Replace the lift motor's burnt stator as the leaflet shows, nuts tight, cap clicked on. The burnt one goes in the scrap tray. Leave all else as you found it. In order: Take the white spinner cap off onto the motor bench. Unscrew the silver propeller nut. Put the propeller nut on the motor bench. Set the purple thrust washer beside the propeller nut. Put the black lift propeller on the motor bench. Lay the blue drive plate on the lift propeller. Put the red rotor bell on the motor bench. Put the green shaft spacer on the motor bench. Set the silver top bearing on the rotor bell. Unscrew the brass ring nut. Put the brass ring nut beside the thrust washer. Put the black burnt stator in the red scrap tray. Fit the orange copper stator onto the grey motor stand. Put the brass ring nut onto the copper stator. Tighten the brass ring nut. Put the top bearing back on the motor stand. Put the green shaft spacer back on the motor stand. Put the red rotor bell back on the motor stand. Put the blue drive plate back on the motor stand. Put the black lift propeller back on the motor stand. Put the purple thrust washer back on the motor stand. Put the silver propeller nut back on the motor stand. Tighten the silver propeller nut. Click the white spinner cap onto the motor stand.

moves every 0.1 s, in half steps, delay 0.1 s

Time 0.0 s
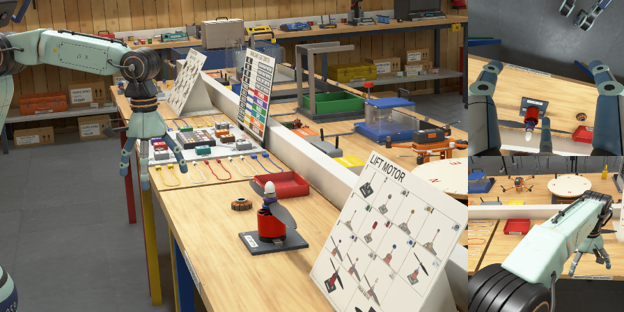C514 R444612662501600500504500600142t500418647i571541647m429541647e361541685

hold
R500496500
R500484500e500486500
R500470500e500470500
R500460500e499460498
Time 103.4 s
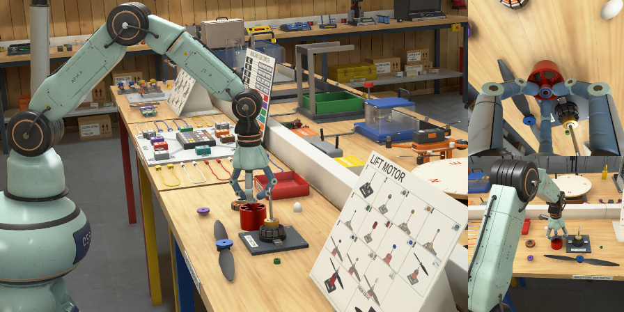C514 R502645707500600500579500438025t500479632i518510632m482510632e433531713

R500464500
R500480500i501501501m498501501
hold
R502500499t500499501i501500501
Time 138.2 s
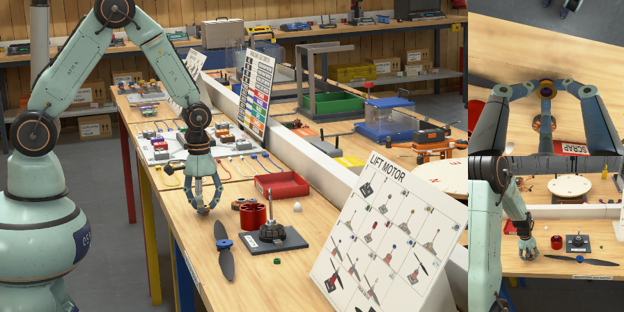C514 R468657735500600500511500599028t500480646i518512646m479512646e423521727

Rt499507497
Rt499507497m515492493
hold
R500502500
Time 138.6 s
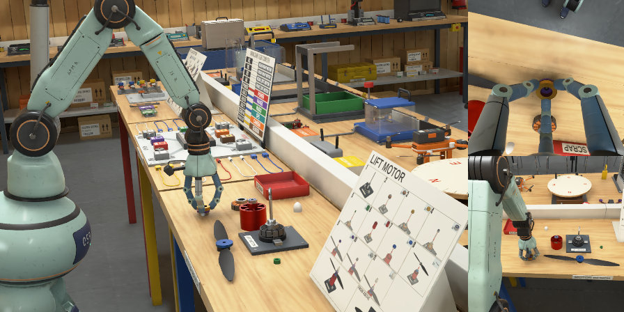C514 R468657735500600500511500599029t500479646i519512646m479512646e423521727

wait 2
R500500500t499506498i491496496m512494495
Rt500502499i497499499m504498499
Rt500499500i501501500m499500500
R500496500t500497500i503502500m497502500
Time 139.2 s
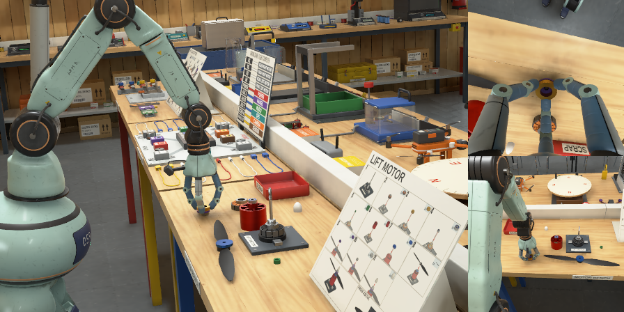C514 R468657735500600500511500599030t500478646i519512646m479512647e423521727

R500474500t500495500i504503500m496503500
R501450497500502500500t500482500i515509500m486509500
R505424490504506499500t500475500i521512500m480512500
R512412479510510499500i518510500m483509500
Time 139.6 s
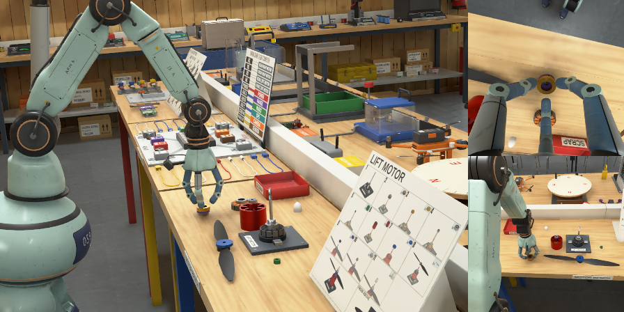C514 R468651735500600500511500599042t500472647i524515647m474515647e419518726

R526414463512512498500t500489500
R537426449510514499500
R547438435510514499500m499501500
R551450428510512499500i501500500
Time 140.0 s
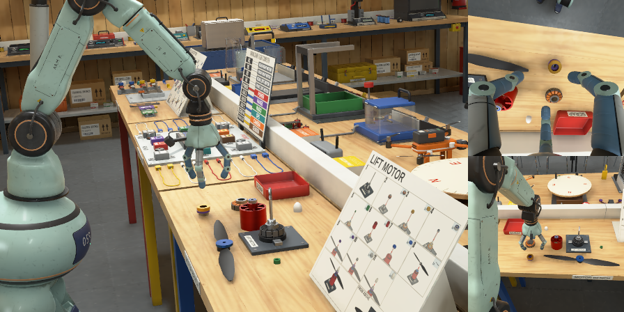C514 R474631726502600508521491597081t500451647i542525647m458524647e408511719

R555460420510512499500
R554472418510512497500
R556480418510512497500
R558484417510514497500
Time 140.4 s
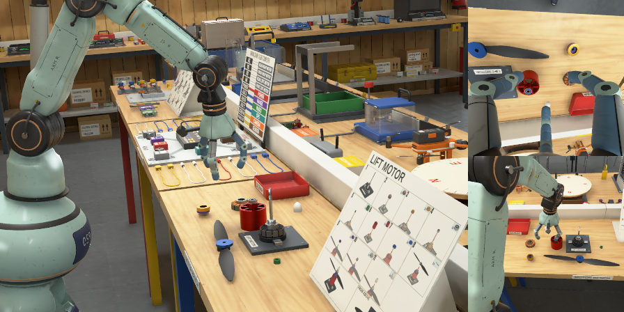C514 R486623708505599516530483594081t500451647i542524647m458524647e413515711

R558490417509514495500
R557492415509512495500
R557496415509512495500
R556500416509514495500
